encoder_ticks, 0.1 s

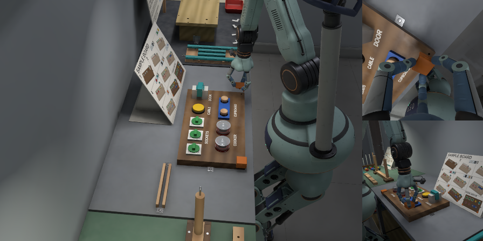R joints 55 23 136 26 18 96, 170 -279 844, 1 1 -100, -100 -8 -1, 38, tips 0 -24 146, 26 14 146, -24 14 146. Torso joints 258. Base. Camera 257 1343 1982, 8 -76 -64, -99 -11 0
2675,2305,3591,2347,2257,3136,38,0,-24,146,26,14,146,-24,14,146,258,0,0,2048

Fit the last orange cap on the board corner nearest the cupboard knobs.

2696,2350,3584,2372,2220,3130,23,0,-14,142,9,7,140,-8,6,139,258,0,0,2048
